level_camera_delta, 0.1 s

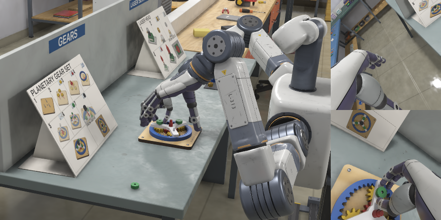R 19 767 1849, 0 100 0, -89 0 46, 25, tips 15 27 124, 23 66 125, 6 67 125, -10 41 62, -22 40 57. L 40 489 1157, 0 100 0, 96 0 -27, 96, tips 15 12 123, 21 -106 124, 4 -106 125, -13 -107 122, -28 -104 102. Camera 828, 2 37 93, 100 -5 0

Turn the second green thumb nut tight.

R499504501500450501499t500500500i500500500m500500500r500500501l500500501 L500500500
